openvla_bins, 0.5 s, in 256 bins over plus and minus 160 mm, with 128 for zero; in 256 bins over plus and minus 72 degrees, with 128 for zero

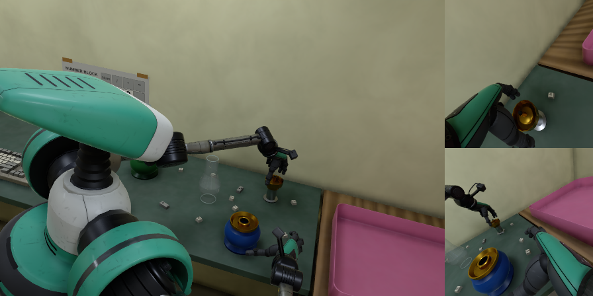R 136 281 1112, -52 3 86, 84 -18 51, 96, tips 15 -36 106, 21 130 107, 4 130 108, -13 131 105, -30 123 86. L 197 106 1404, -10 86 50, -61 34 -71, 90, tips 15 5 124, 23 -99 125, 6 -100 125, -10 -40 66, -22 -39 59. Base. Camera 868, 11 -86 -49

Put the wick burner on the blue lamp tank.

128 128 128 128 128 128 255 128 128 128 128 128 128 128 128 128 128 128 128 128 128 128 127 138 133 128 128 128 239 128 128 128 128 128 128 128 128 128 128 128 128 128 128 128 128 128 128
